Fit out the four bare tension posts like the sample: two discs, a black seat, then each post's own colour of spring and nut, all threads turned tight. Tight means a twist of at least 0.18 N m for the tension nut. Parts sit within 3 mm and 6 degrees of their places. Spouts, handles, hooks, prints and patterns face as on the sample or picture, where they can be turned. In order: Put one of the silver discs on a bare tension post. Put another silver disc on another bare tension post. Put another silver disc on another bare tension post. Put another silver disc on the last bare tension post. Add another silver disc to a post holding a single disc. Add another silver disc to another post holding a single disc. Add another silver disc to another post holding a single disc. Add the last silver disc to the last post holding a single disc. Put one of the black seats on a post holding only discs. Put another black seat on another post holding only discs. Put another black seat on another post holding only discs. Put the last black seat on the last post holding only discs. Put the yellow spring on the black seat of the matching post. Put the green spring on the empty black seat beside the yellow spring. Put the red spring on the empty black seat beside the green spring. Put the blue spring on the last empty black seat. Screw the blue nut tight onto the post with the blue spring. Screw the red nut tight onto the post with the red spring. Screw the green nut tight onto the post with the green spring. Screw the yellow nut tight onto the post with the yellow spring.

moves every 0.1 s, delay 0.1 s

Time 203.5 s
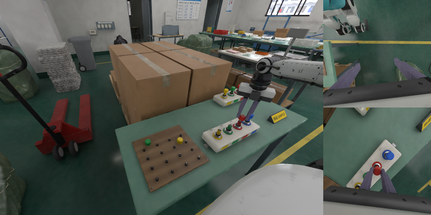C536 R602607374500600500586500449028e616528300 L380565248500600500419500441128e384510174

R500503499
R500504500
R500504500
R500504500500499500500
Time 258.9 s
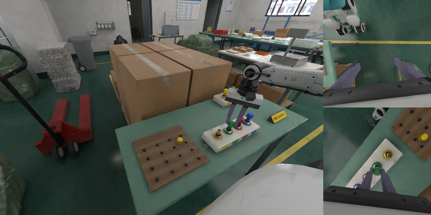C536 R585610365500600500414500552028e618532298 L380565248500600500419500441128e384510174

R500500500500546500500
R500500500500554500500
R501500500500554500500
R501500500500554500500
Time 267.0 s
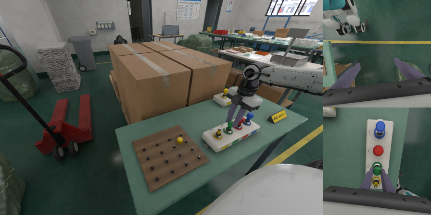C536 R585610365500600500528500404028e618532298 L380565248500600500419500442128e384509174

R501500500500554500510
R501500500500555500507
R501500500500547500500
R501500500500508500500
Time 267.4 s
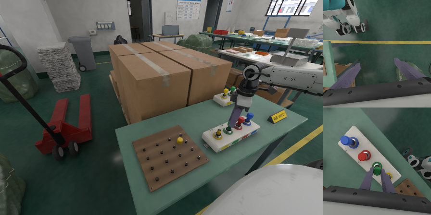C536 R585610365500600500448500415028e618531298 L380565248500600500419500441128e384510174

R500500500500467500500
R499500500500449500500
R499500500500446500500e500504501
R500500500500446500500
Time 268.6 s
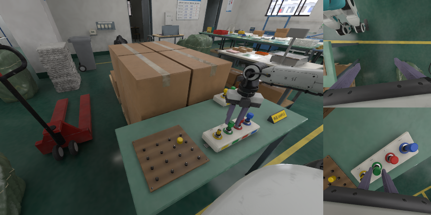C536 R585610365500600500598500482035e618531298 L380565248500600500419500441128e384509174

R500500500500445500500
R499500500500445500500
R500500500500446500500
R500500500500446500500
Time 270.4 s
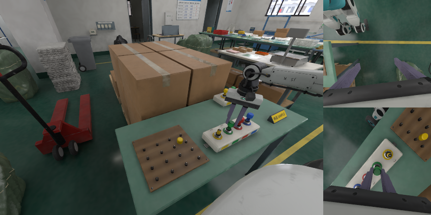C536 R585610365500600500414500552027e618532298 L380565248500600500419500441128e384509174

R500500500500546500500
R500500500500554500500
R500500500500554500500
R500500500500554500500e500503501
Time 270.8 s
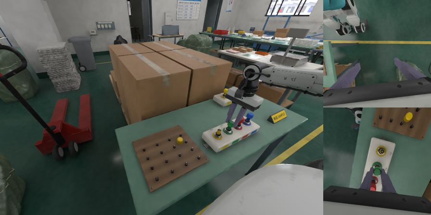C536 R585610365500600500455500589027e618532298 L380565248500600500419500441128e384509174

R500500500500555500500
R500500500500555500500
R500500500500554500500
R500500500500554500500
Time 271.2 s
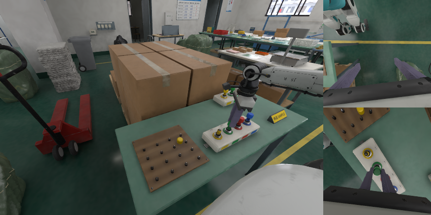C536 R585611365500600500535500594027e618532298 L380565248500600500419500441128e384509174

R500500500500555500500
R500500500500555500500
R500500500500554501500
R500500500500554501500e500503501
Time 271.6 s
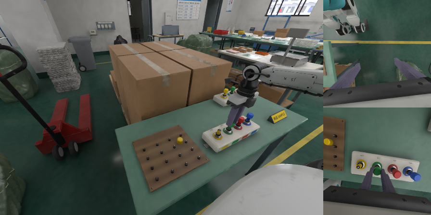C536 R585611365500600500593499537027e618532298 L380565248500600500419500441128e384510174

R500500500500555501500
R500500500500555501500
R501500500500554500500
R501500500500555500500
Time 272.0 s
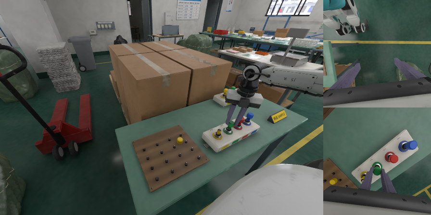C536 R585611365500600500590500457028e618532298 L380565248500600500419500441128e384509174

R501500500500556500500
R501500500500556500500
R500500500499556500500
R500500500499556500500
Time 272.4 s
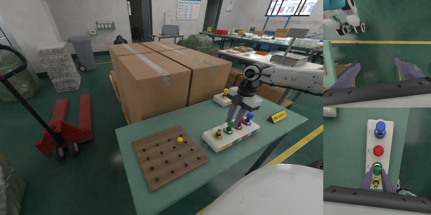C536 R585611365500600501529500404029e618531298 L380565248500600500419500441128e384509174

R500500500500552500500e500503501
R500500500500532500500
R499500500500511500500
R500500500500503500500
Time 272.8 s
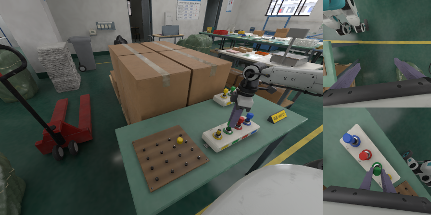C536 R585611365500600500462500407028e618532298 L380565248500600500419500441128e384510174

hold
R500500500500503500500
R500500500500513500500
R500500501500523500500
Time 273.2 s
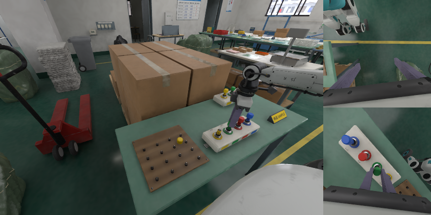C536 R585611365500600500460500408028e618532298 L380565248500600500419500442128e384509174

R500500501500517500500
R500500501500507500500
hold
hold
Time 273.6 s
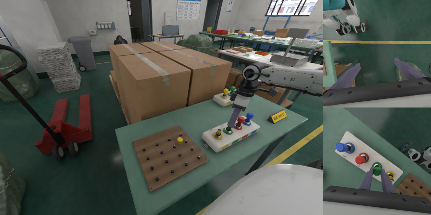C536 R585611365500600499441500419028e618532299 L380565248500600500419500441128e384510174

R500500501501501500510
hold
hold
hold
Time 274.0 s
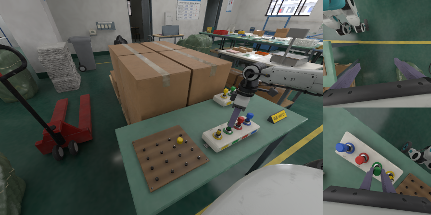C536 R585611365500600500441500419035e618532298 L380565248500600500419500441128e384510174

hold
R500500499
hold
hold
R500488500
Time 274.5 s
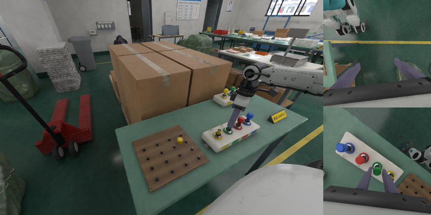C536 R585611365500600500440500420038e618532298 L380565248500600500419500441128e384510174

R498476499500498500500
R488477498500491500500
R476486496500485500500
R463498495499482500500
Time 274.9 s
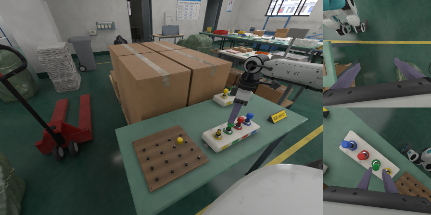C536 R582602364500600500448500415038e618531298 L380565248500600500419500441128e384510174

R454506494499482500500
R450511493500482500500
R450513492500482500500
R451516492500482501500
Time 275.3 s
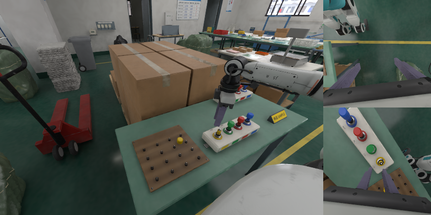C536 R562605361501600500474500404038e614538305 L380565248500600500419500441128e384509174

R453518493500482501500
R453519493500482500500
R453519493500482500500
R453518493500482500500
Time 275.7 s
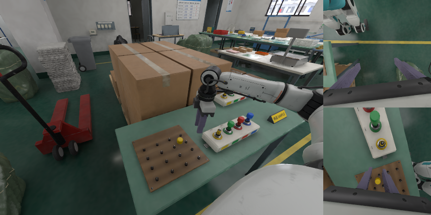C536 R540613358500600500501500400038e604549315 L380565248500600500419500441128e384509174

R455518494500482501500e472518518
R466518495500482501500e477513513
R479516497500483500500
R490510498500489500500
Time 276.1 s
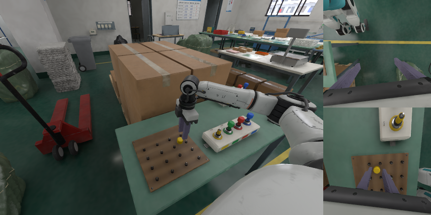C536 R523621355500600500529500404038e592557323 L380565248500600500419500441128e384509174

hold
hold
hold
R500511500
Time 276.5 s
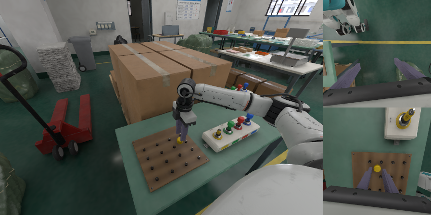C536 R522623355500600500535500406038e590559324 L380565248500600500419500442128e384509174

R500522499
R501520499
R500511500
R500504500
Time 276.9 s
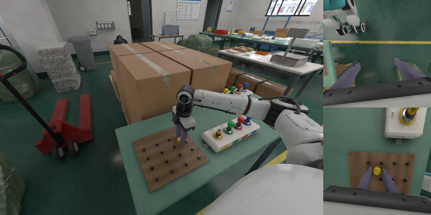C536 R522630354500600499535499406038e590561323 L380565248500600500419500441128e384509174

R500501500
hold
hold
R500500500500500500486
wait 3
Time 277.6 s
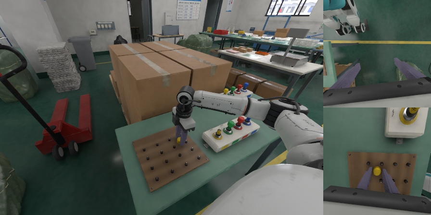C536 R522630354500600500535500406038e590561323 L380565248500600500419500441128e384509174

hold
hold
R500493500
R500482500500500500493
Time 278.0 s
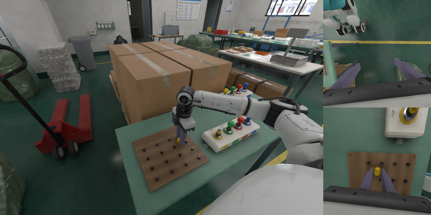C536 R522630354500600500535500406028e590561323 L380565248500600500419500441128e384509174

R502473501500498500504
R506468500500493500500
R515470500500488500500
R527477501500486500500
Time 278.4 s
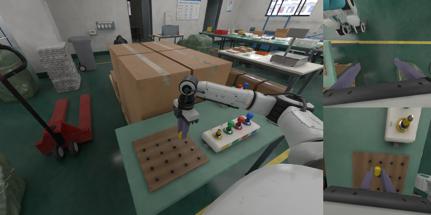C536 R524618354500600500542500409028e591558323 L380565248500600500419500441128e384509174

R535483501500485500500
R538486501500484500500
R539486501499484500500
R539486502499484500500
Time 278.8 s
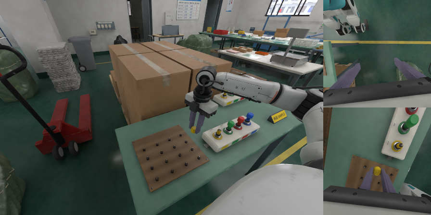C536 R539610355500600500562500422028e602550317 L380565248500600500419500442128e384509174

R539487502500484500500
R540488501500484499500
R539491501500484499500
R538497502500484500500
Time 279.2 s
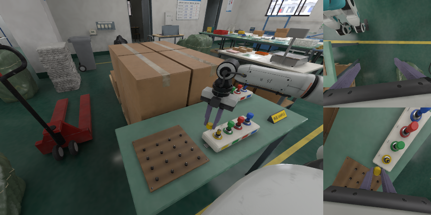C536 R557605356500600500579500439028e612540308 L380565248500600500419500441128e384509174

R531503502500484500500
R520508501500484500500
R510509500500487499500
R503505500
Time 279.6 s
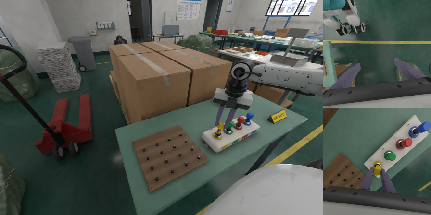C536 R569607357500600500592500460028e617533300 L380565248500600500419500441128e384509174

hold
R500500500
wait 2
R500501500
R500503500
R500504500
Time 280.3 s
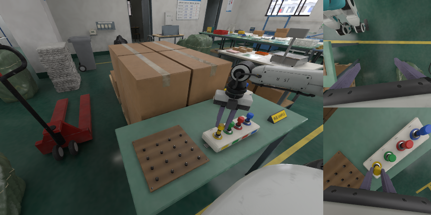C536 R569607357500600500593499462028e617533300 L380565248500600500419500441128e384509174

R499504500
R499504500
R500504500
hold
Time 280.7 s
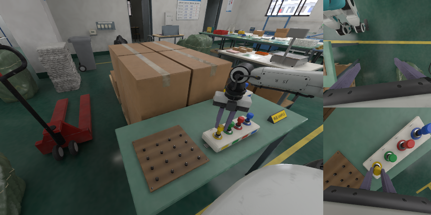C536 R569609357501600500593499462028e617533300 L380565248500600500419500441128e384509174

hold
R501501500500519501500
R501501500500538500500
R501501500500545500500
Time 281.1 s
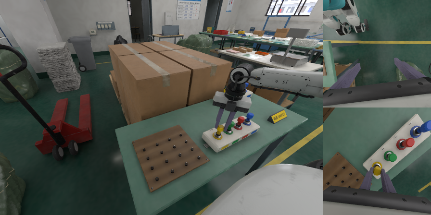C536 R569610357500600500588500452028e617533300 L380565248500600500419500441128e384509174

R501501500500546500500
R501501500500546500500e501503499
R501501500500546500500
R501501500500545500500
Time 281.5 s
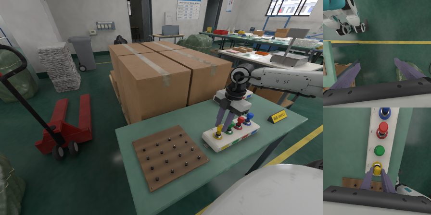C536 R569609357500600500536500407028e617532300 L380565248500600500419500441128e384509174

R501501500500545500510
R501501500499546500507
R501501500499539500500
R500500500500503500500
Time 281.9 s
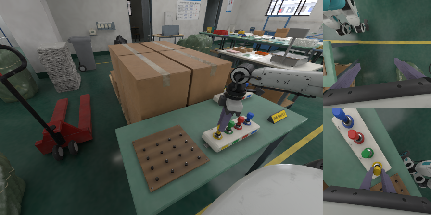C536 R569609357500600500468500405036e617532300 L380565248500600500419500441128e384509174

R499499500500465500500
R499500500500449500500
R500500500500446500500
R500500500501446500500
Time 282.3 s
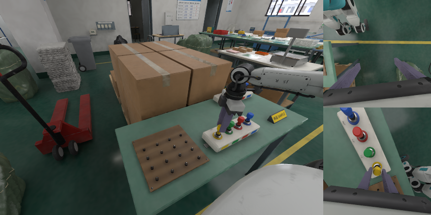C536 R569610357500600499499499400035e617532300 L380565248500600500419500441128e384509174

R500500500501446500500
R500500500500445500500
R500500500500445500500e500504501
R500500500500446500500
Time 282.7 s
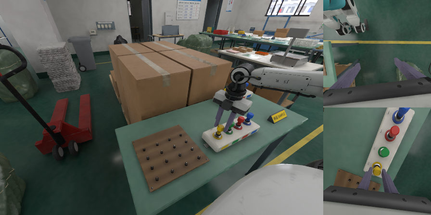C536 R569609357500600500573500432035e617532300 L380565248500600500419500441128e384509174

R500500500501446500500
R500500500500446500500
R500500500500445500500
R500500500500445500500
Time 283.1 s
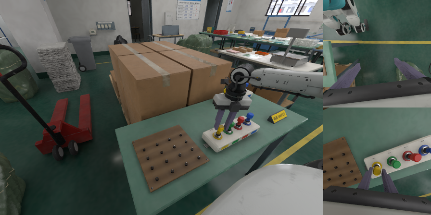C536 R569610357500600500600500508035e617533300 L380565248500600500419500441128e384509174

R500500500500446500500
R500500500500446500500
R500500500500446500500
R500500500500446500500
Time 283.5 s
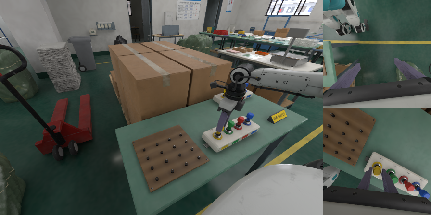C536 R569610357500600500561500579035e617533300 L380565248500600500419500441128e384509174

R500500500500446500500
R500500500500445500500e502503498
R500500500500445500500
R500500500500446500500
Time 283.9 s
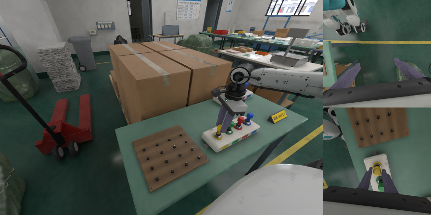C536 R569610357500600500482500598035e617533300 L380565248500600500419500441128e384509174

R500500500500446500500
R500500500500446500500
R500500500500446500488
R500500500500445500500
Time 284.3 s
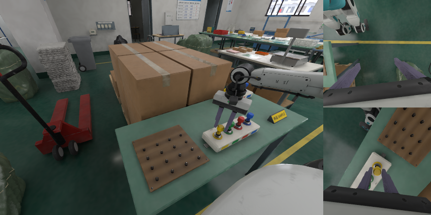C536 R569610357500600500415500553035e617533300 L380565248500600500419500441128e384509174

R500500500500449500500
R500500500500469500500
hold
R500500500500498500500
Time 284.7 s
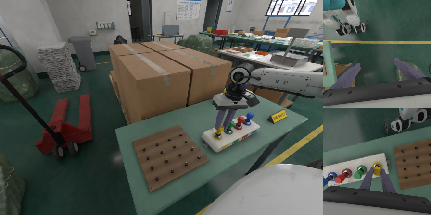C536 R569610357500600500401500488028e617533300 L380565248500600500419500441128e384509174

hold
R500500500500500500493
hold
hold
R500500500500522500500
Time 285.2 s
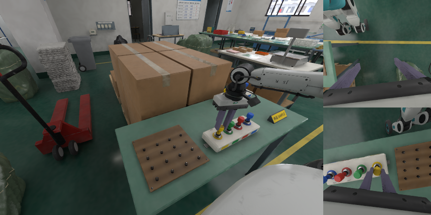C536 R569610357500600500401500486028e617533300 L380565248500600500419500441128e384509174

R500500500500543500500
R500500500500550500500
R500500500500551500500
R501500500500551500500e501502499
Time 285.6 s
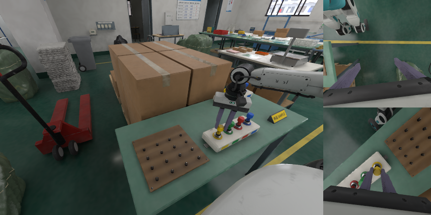C536 R569610357500600500411500546028e617533300 L380565248500600500419500441128e384509174

R501500500500550500500
R501500500500550500500
R500500500500551500500
R501500500500551500500
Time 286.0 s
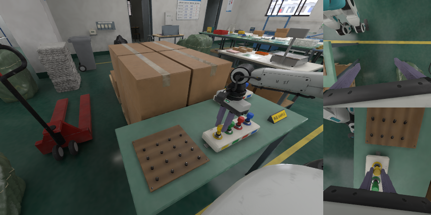C536 R569610357500600500468500595028e617533300 L380565248500600500419500441128e384509174

R501500500500551500500
R501500500500551500500
R501500500500551500500
R501500500500550500500
